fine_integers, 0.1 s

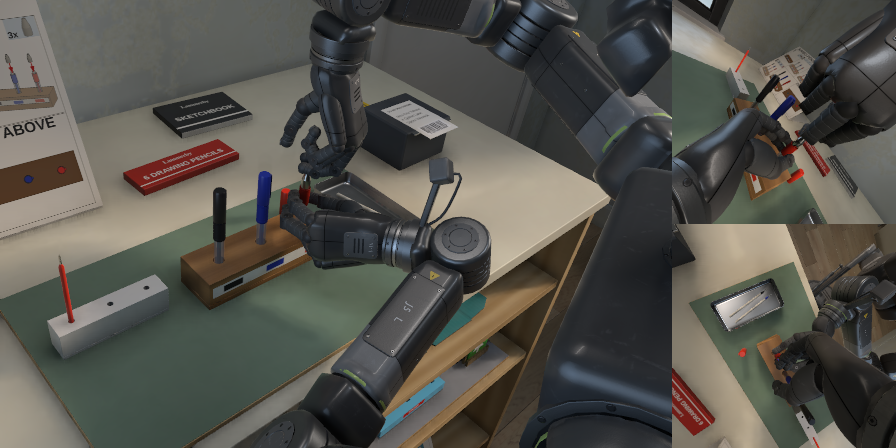R 492 -165 965, 62 12 -78, -76 -14 -63, 19, tips 15 30 124, 23 61 125, 8 68 126, -10 40 66, -21 39 60. L 477 -166 893, 85 -49 -21, -50 -87 0, 8, tips 15 -35 124, 23 -57 125, 6 -58 125, -10 -43 56, -22 -42 51. Base. Camera 136 432 1376, 35 -72 -60, -85 -51 12
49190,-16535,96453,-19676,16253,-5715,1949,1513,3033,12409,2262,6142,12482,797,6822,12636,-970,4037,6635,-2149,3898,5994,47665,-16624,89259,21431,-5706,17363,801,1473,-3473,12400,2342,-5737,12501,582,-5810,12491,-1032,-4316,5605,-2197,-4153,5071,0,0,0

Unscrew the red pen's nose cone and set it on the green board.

49167,-17059,96436,-16459,21477,-6528,1918,1514,3033,12408,2359,6255,12489,697,6422,12536,-971,4040,6644,-2130,3899,6001,47672,-16579,89229,21426,-5710,17359,0,1641,-5481,11748,2178,-4831,12161,624,-5039,12177,-1068,-4262,5584,-2124,-4073,5113,5,-8,4
